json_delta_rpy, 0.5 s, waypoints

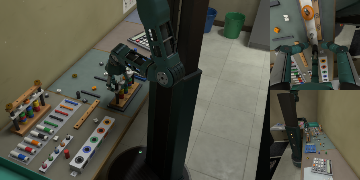R 86 -182 138, -2 0 -100, 18 98 0, 43, tips 0 -30 152, 25 15 152, -25 15 152. Base. Camera 654 757 1008, -45 -63 -63, -81 59 0

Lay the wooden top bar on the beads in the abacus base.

{"arm": {"position": {"x": 0.0, "y": 0.0, "z": 17.7}, "grip": 0.33, "thumb": {"thumb_x": 0.0, "thumb_y": -2.4, "thumb_z": -0.1}, "index": {"index_x": 2.9, "index_y": 2.2, "index_z": 0.0}, "middle": {"middle_x": -2.9, "middle_y": 2.2, "middle_z": 0.0}}, "base": {"forward": -0.2, "left": 0.0, "turn_left": 0.0}}
